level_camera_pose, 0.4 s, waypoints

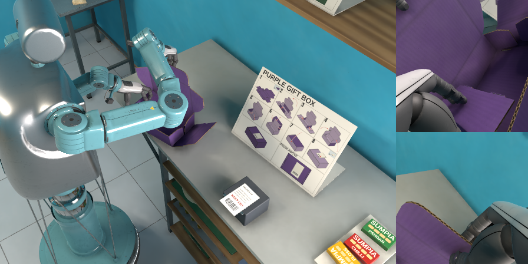R -126 1045 1272, 0 100 -1, 68 1 74, 0, tips 14 38 123, 19 50 124, 5 51 125. L -257 1214 1260, 11 99 7, -90 13 -41, 74, tips 11 -5 126, 21 -87 129, 4 -101 125. Base. Camera 2091, -1 74 67, 100 1 0
R468761568500600499568501574000t500500500i500500500m500500500 L436803565511599507410513459074t500500500i500500500m500500500 B500500500

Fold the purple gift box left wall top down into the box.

R470764569500600499563501578001t511530485i501485492m500486492 L434804560501600497413500451088t504510499i500487498m500501501
